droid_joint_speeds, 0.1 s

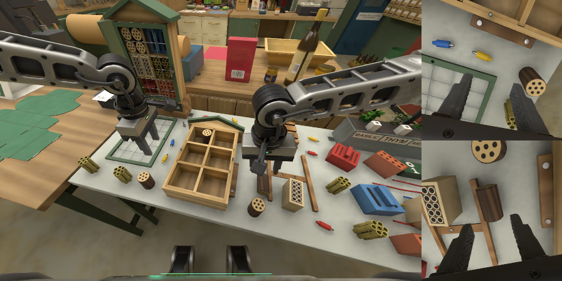R joints 103 36 -110 126 -87 86 -81, 321 -151 92, -4 -21 -98, 21 95 -21, 48. L joints 119 43 -126 116 -77 68 -33, 394 180 115, 0 0 -100, -99 11 0, 50. Torso joints 393. Base. Head 0 49. Camera 118 0 443, 66 0 -75, 0 -100 0

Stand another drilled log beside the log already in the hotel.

[-0.26, 0.06, -0.23, 0.01, -0.40, -0.18, 0.03, 0.56, 0.00, 0.00, 0.00, 0.00, 0.00, 0.00, 0.00, 0.55, -0.001, 0.000, 0.000, 0.00, 0.00, 0.00]
